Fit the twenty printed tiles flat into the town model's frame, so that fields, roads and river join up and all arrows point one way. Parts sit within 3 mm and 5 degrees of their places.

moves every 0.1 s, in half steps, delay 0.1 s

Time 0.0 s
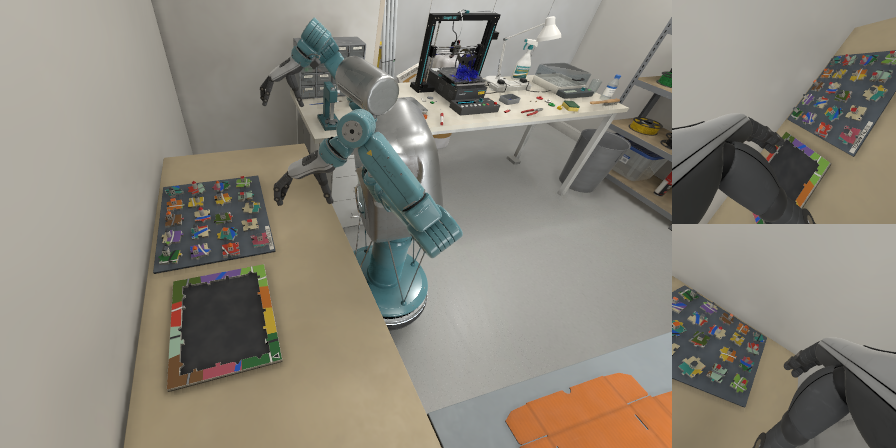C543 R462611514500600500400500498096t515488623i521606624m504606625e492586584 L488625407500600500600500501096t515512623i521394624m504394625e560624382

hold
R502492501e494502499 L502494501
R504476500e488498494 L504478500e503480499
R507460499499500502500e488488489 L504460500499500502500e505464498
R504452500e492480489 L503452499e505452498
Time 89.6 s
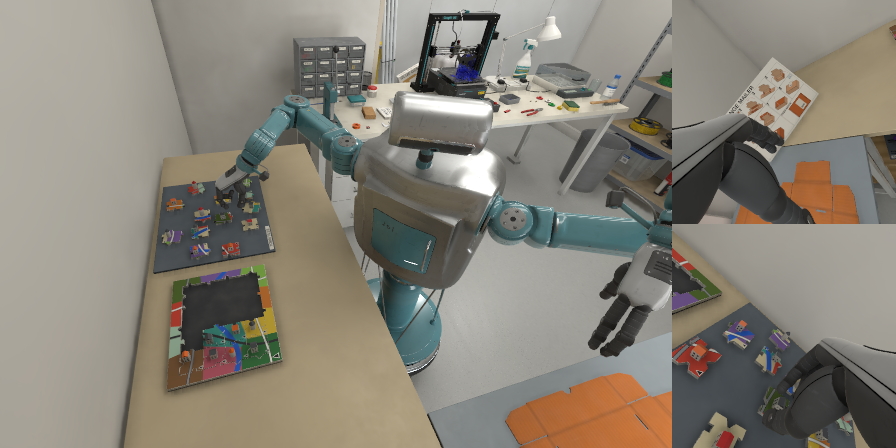C543 R426671460500600500403500476013t515527625i515567625m506544574e477625535 L613612323500600500558500581096t515512623i521394624m504394625e678611366

R491502619e612500548
R492504604e595510535
R494508587
R494512564
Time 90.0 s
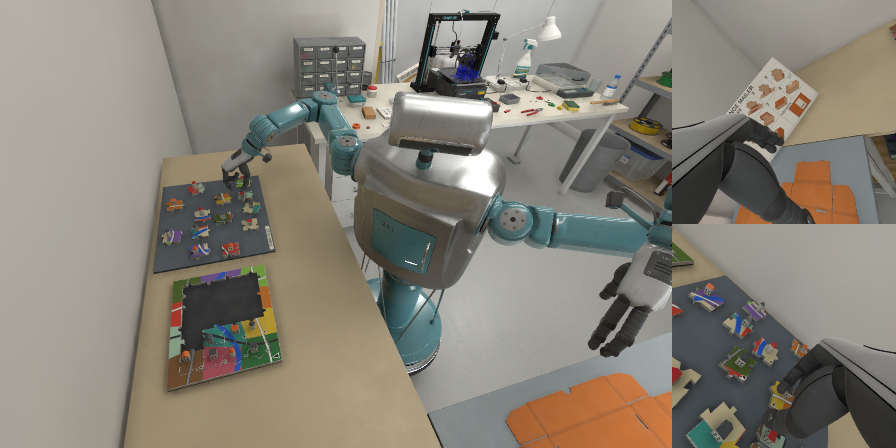C543 R425671480500600500403499477013t515527625i515567625m506544574e495626542 L613612323500600500558500581096t515512623i521394624m504394625e678611366

R496514543
R498508521
hold
R500500500
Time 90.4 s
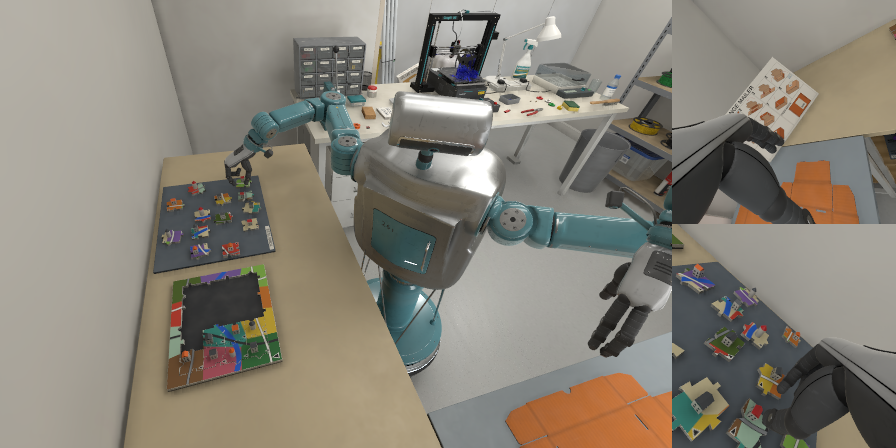C543 R425673488500600500403500477013t515527625i515567625m506544574e502626543 L613612323500600500558500581096t515512623i521394624m504394625e678611366

hold
R500504500
R500526500
R500546500
R500550500
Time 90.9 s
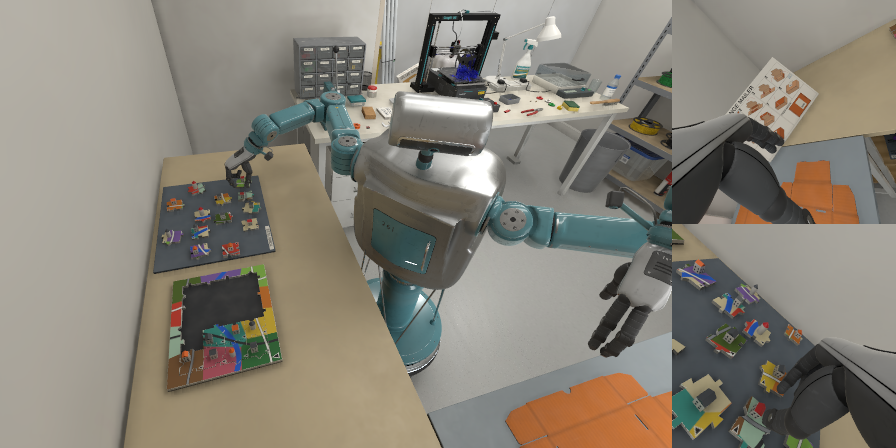C543 R425677488500600500403500478013t515527625i515567625m506544574e502627543 L613612323500600500558500581096t515512623i521394624m504394625e678611366

R500540500e495516497
R500530500e495516497
R500522500
hold
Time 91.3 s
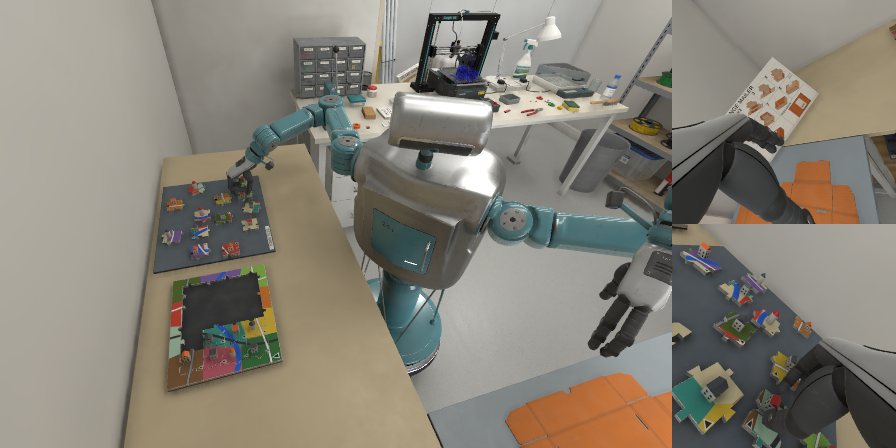C543 R424685488500600500403500478013t515527625i515567625m506544574e502629543 L613612323500600500558500581096t515512623i521394624m504394625e678611366

R500502500
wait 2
Rt500506500i500495500
hold
Rt500506500i500494500
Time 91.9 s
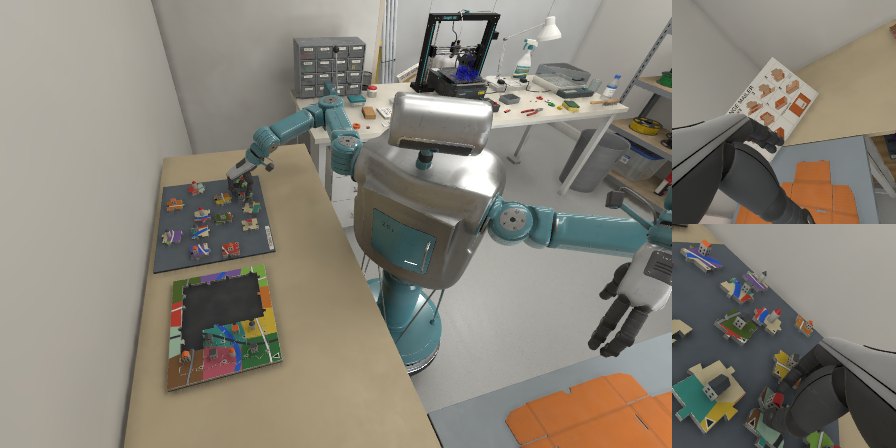C543 R425686488500600500403500478009t515530625i515564626m506544574e502630543 L613612323500600500558500581096t515512623i521394624m504394625e678611366

Rt500505500i500494500
Rt500505500i501494500
Rt500502500i500497500
Rt501505498i501495498m500500499
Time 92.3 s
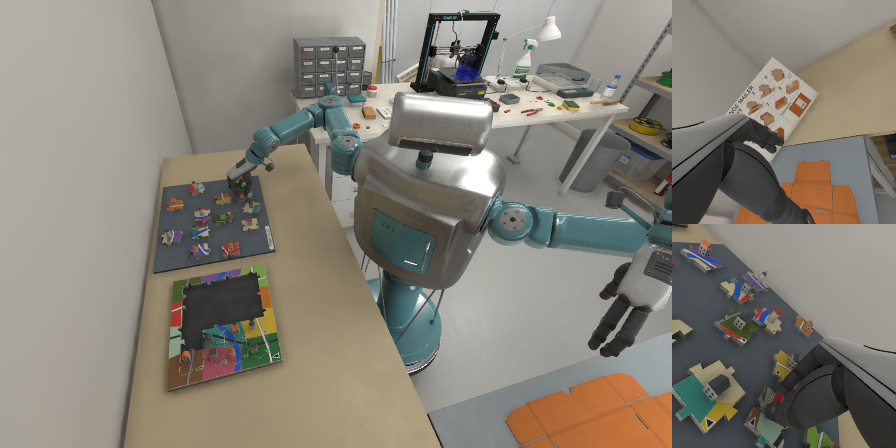C543 R425686488500600500403500478002t515534625i516559626m506544574e502630543 L613612323500600500558500581096t515512623i521394624m504394625e678611366

Rt501507497i501493497m500500497
R500488500
R500464500t500509498i501492498m500500497
R500444487m500500497
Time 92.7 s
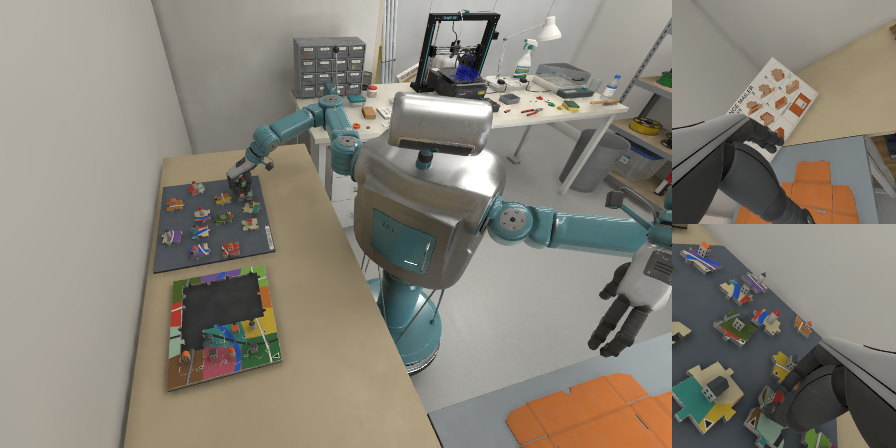C543 R424684488500600500403500478001t515535624i516558625m507544572e502630543 L613612323500600500558500581096t515512623i521394624m504394625e678611366

R499430466t501508498m500500497e472484493
R500440435e443488484
R498464402m500500497e413494476
R497484382500498500500e388496459
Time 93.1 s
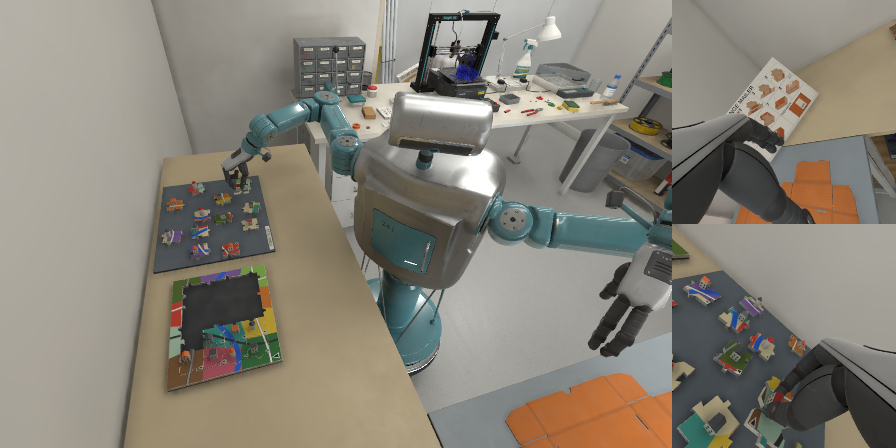C543 R424671478500600500403500478001t515535625i516559626m507544569e496626542 L614612323500600500558500581096t515512623i521394624m504394625e678611366

R496494375e380498445
R497500373500498500500m500500497e377504428
R499500374e381510412
R498500376499498502500e391518402
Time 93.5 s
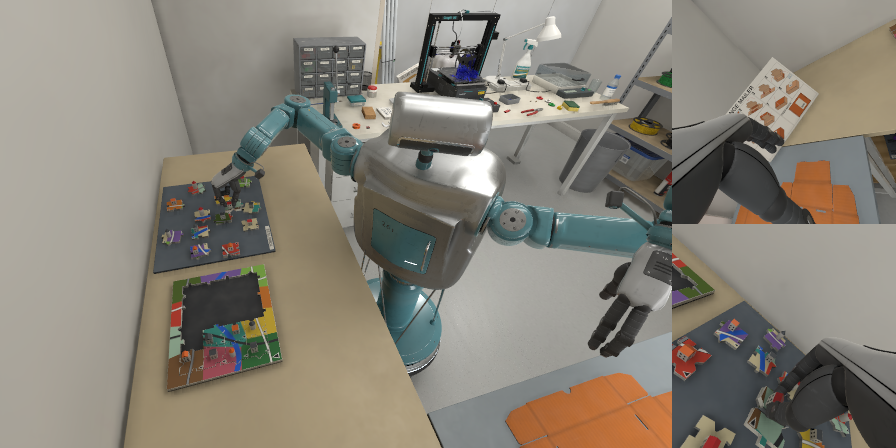C543 R424670452500600500403500476001t515535625i516558626m507544565e471626531 L613612323500600500558500581096t515512623i521394624m504394625e678611366

R496500375499498502500
R497500373
R499502374500498500500
R499500374
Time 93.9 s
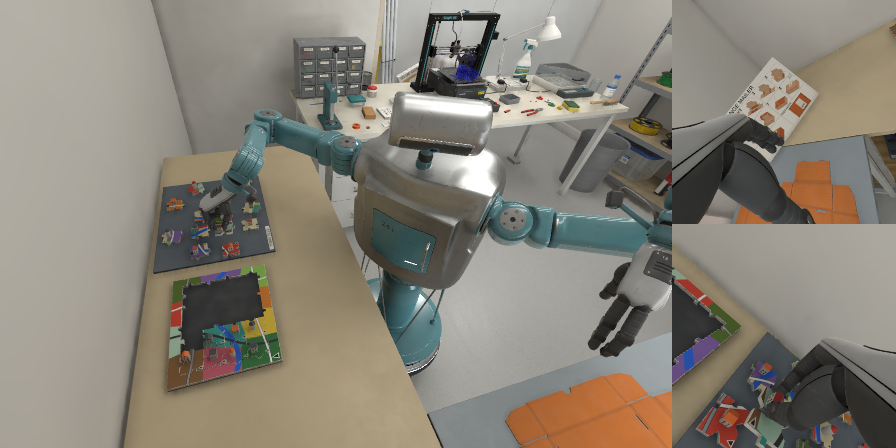C543 R423670425499600500403500476001t515535625i516558626m507544564e450630508 L613612323500600500558500581096t515512623i521394624m504394625e678611366

R498500376499498502500
R498500376501496503500
R499500374
R499500374e495502374
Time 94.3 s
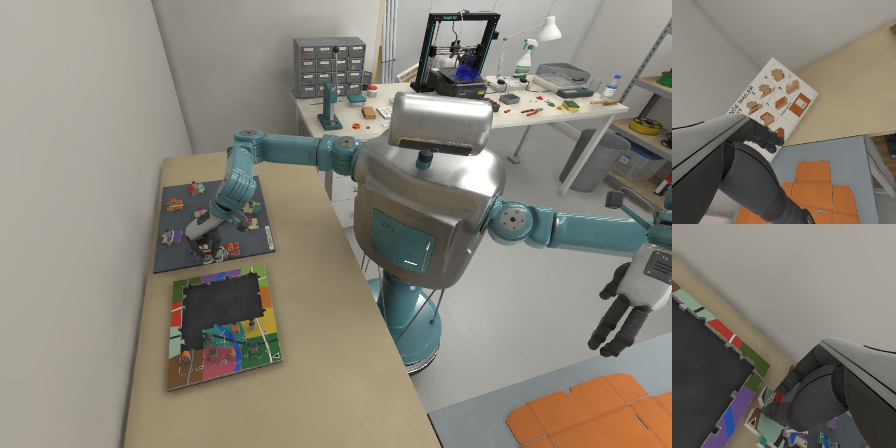C543 R422670398499600501403499474001t515535625i516558626m507544564e440633480 L613612323500600500558500581096t515512623i521394624m504394625e678611366

R498500376
R498498376499498502500
R498500376
R498504376499496502500
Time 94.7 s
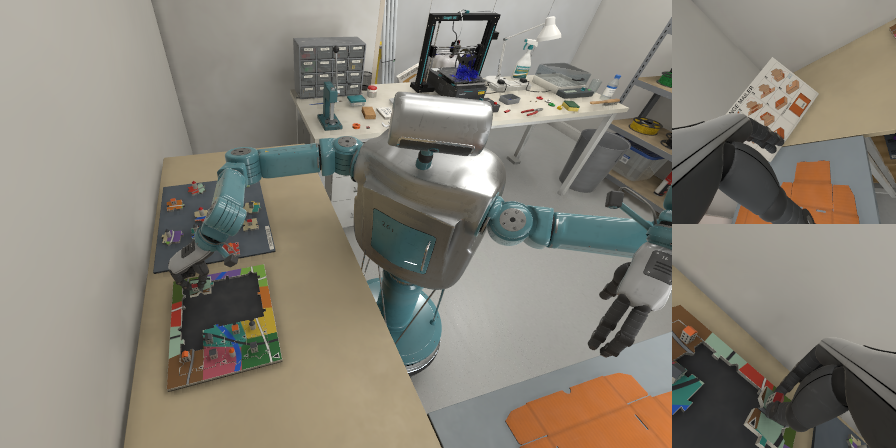C543 R422670368499600502404499473001t515535625i516558626m507544564e442634447 L613612323500600500558500581096t515512623i521394624m504394625e678611366

R496512379
R497526400e547498407
R497544431
R497550462
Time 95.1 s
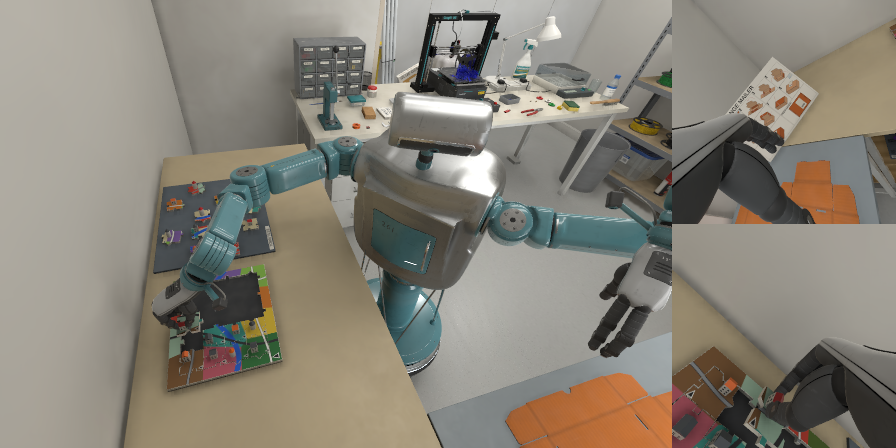C543 R421674348499600502404499472001t515535625i516558626m507544564e450634430 L613613323500600500558500581096t515512623i521394624m504394625e678611366

R497550487
R498534499
R499516502
hold
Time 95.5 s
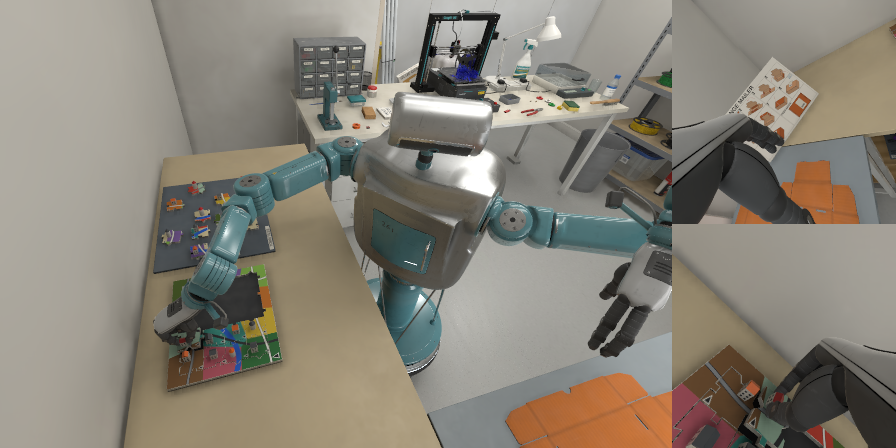C543 R421683345498600501404499472001t515535625i516558626m507544564e453638425 L613612323500600500558500581096t515512623i521394624m504394625e678611366

hold
hold
R504502502499498502500
R505502503
R505506503
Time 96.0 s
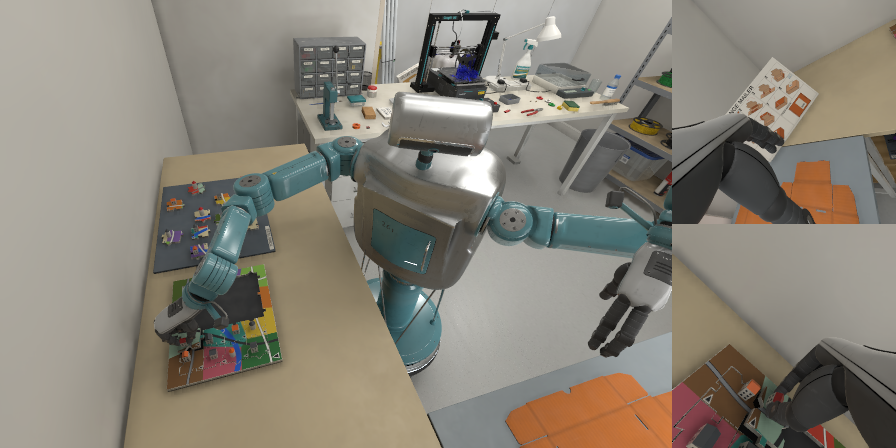C543 R421683346498600501404498471001t515535625i516558626m507544564e452638426 L613612323500600500558500581096t515512623i521394624m504394625e678611366

R503510499
R500512500
R500510500
R500510500
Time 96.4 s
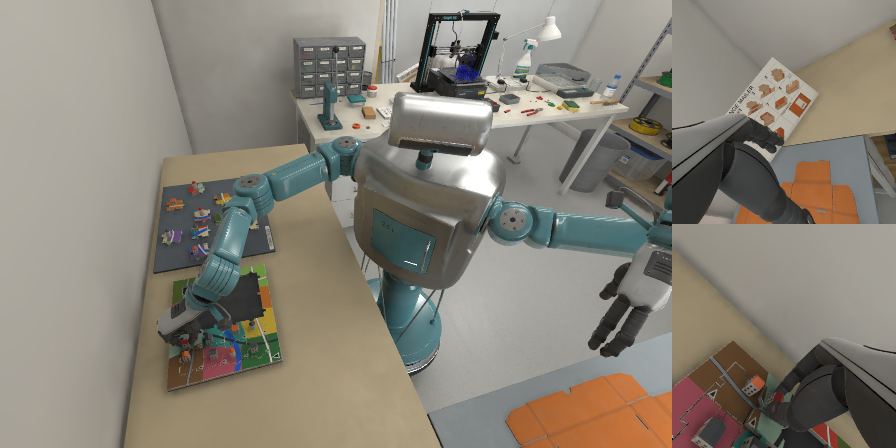C543 R422685346497600501404498471001t515535625i516558626m507544564e452639426 L613612323500600500558500581096t515512623i521394624m504394625e678611366

R500508500
hold
R500502500
hold
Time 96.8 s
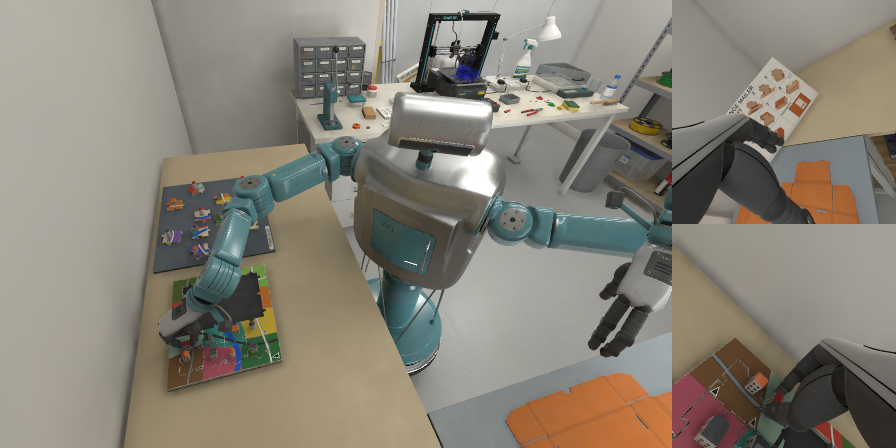C543 R422686346497600501404498471001t515535625i516558626m507544564e452640427 L613612323500600500558500581096t515512623i521394624m504394625e678611366

hold
Rt501504499i501496499
R500502500t500499500i500501500
hold
Rt500498500i500502500
Rt500498500i499502500
Rt500497500i499503500
R500484500t500494500i499506500m500500502
R500460500m500497504
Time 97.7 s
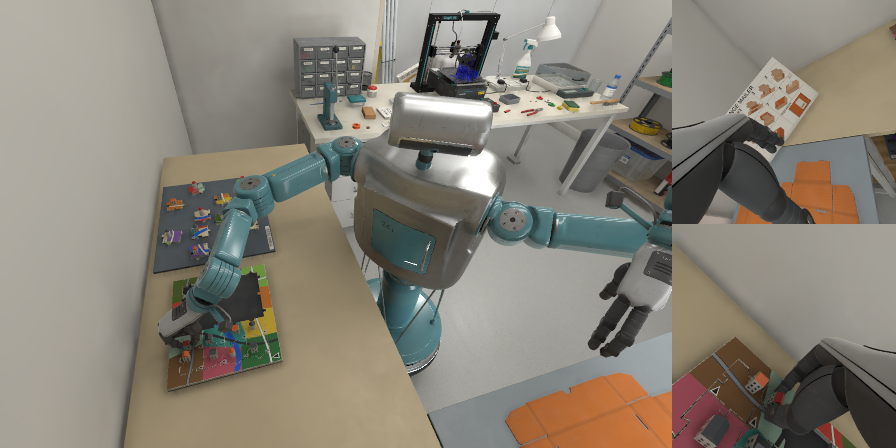C543 R422687346497600501404498471006t515532625i515562626m507544564e452640427 L613612323500600500558500581096t515512623i521394624m504394625e678611366

R499438515t500497500m500499507
R495428536m500501505e476464539
R489440571500498500500m500501503
R486464603500496500500i500499499m499500502
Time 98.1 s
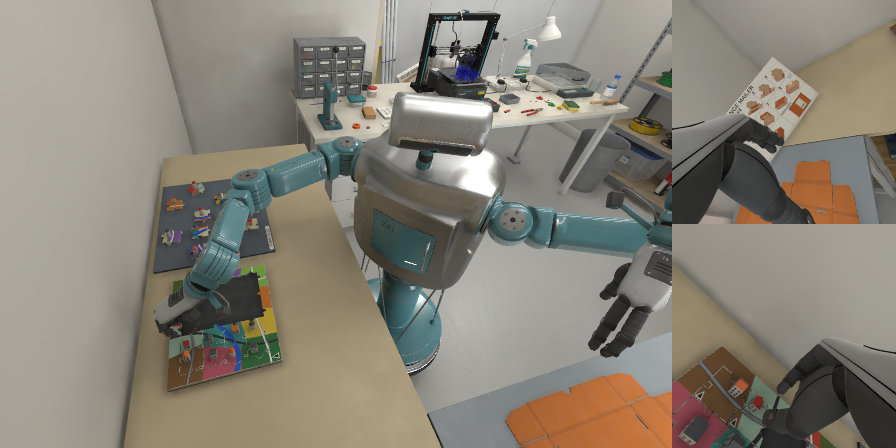C543 R421675349497600500404497471013t515527625i515567626m507543570e450635430 L613612323500600500558500581096t515512623i521394624m504394625e678611366

R484486620501496498500m499500502
R483498626501496498500m500500502
R485500627501496498500m500500502
R485502627e487494630
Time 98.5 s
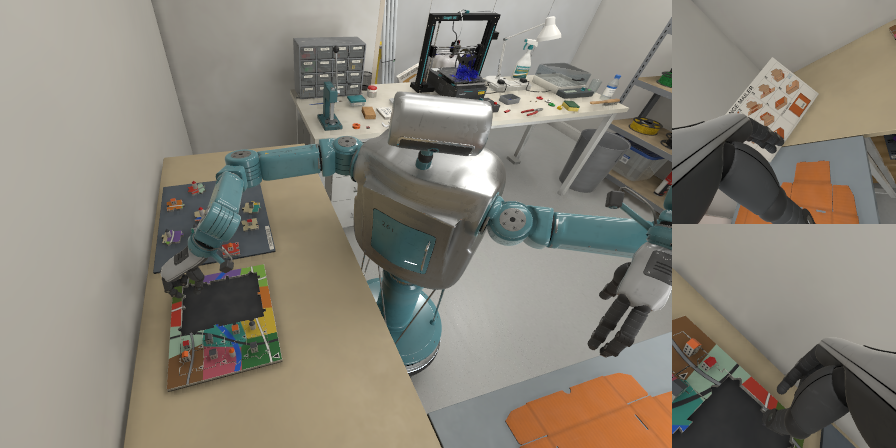C543 R418670373497600500405497468013t515527625i515566625m506543573e440634454 L613612323500600500558500581096t515512623i521394624m504394625e678611366

R483502626501496498500
R483502626
R483502626502496496500
R484500624
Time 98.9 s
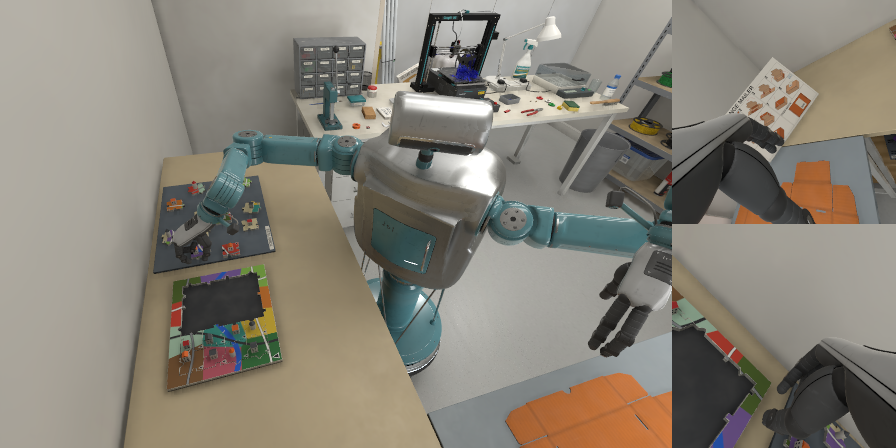C543 R415671403498600500406498465013t515527625i515566625m506543574e441633489 L613612323500600500558500581096t515512623i521394624m504394625e678611366

R486500625501496498500
R484500624
R483500626501498498500
R483500626501496498500e576484602
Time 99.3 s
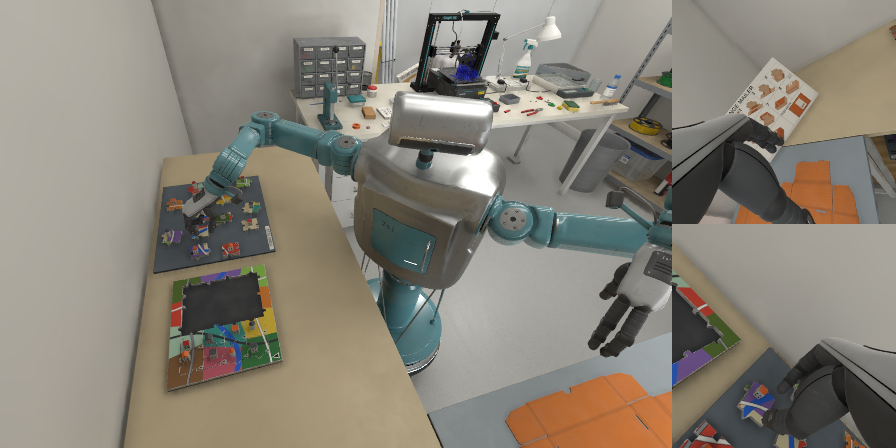C543 R412671430499600500407499463013t515527625i515566625m506543574e454628514 L613612323500600500558500581096t515512623i521394624m504394625e678611366

R483500626
R484500624500496500500
R484500624
R485500622501498498500
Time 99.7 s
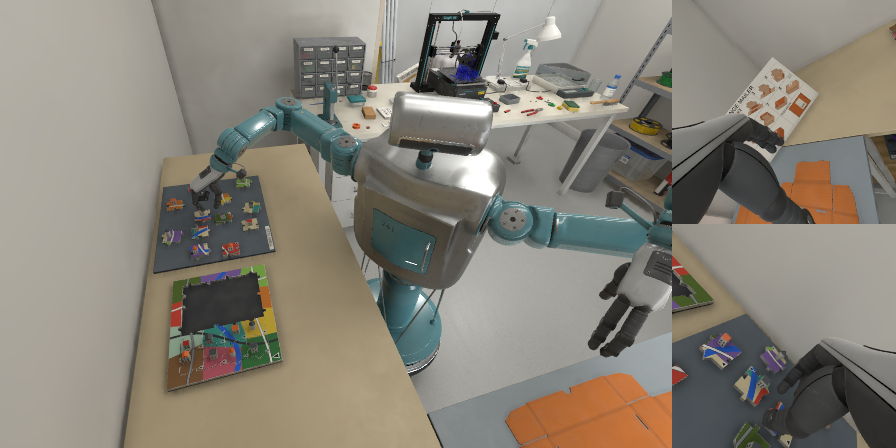C543 R409671454499600500408499460013t515527625i515566625m506543574e467626528 L613612323500600500558500581096t515512623i521394624m504394625e678611366

R487504610501498498500e567500541
R488506595501498498500
R491510571500498500500
R492514550500498500500
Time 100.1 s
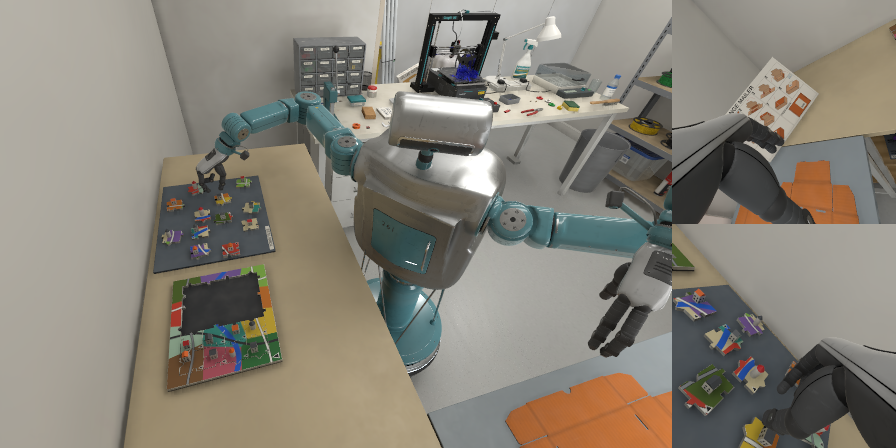C543 R406671479500600500409500459013t515527625i515566625m506543574e483625538 L613612323500600500558500581096t515512623i521394624m504394625e678611366

R496512529
hold
R499500502
hold
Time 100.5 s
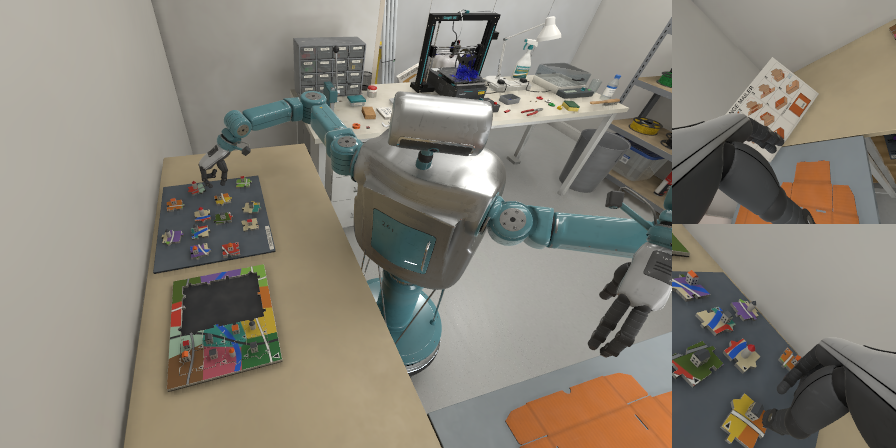C543 R405673484500600500409500458013t515527625i515566625m506543574e485625538 L613612323500600500558500581096t515512623i521394624m504394625e678611366

hold
R500516500
R500540500
R501552498
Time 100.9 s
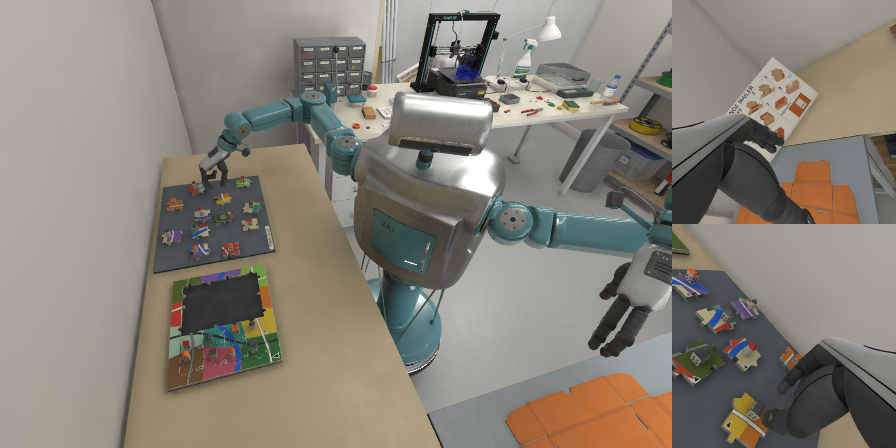C543 R405676484500600500409500458013t515527625i515566625m506543574e485625538 L614612323500600500558500581096t515512623i521394624m504394625e678611366

R501546498
R500534500
R500524500e496510498
R500514500
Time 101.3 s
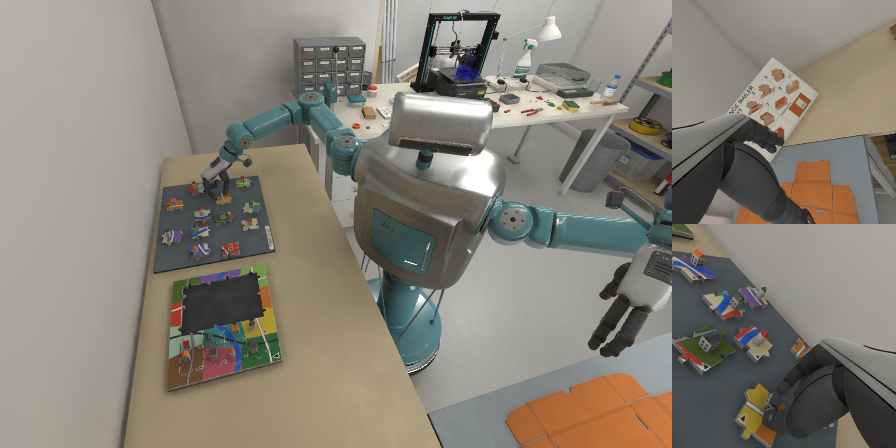C543 R405685484500600500409500458013t515527625i515566625m506543574e484626538 L613612323500600500558500581096t515512623i521394624m504394625e678611366

R500506500
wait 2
Rt500502499
Rt500506499i500496500
Rt500505500
